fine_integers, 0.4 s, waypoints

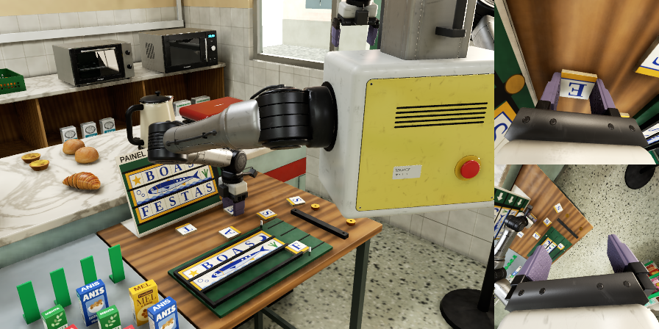R 507 -60 544, 21 0 -98, 0 -100 0, 94. L 532 302 13, 0 0 -100, -86 -51 0, 49. Base. Camera -724 388 697, 92 -10 -39, -12 -99 -2
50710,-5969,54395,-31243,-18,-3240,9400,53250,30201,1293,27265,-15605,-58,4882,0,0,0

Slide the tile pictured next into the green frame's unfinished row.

50705,-5978,54413,-31245,-18,-3240,9400,52695,29762,3793,27306,-15587,-37,3958,0,-12,2
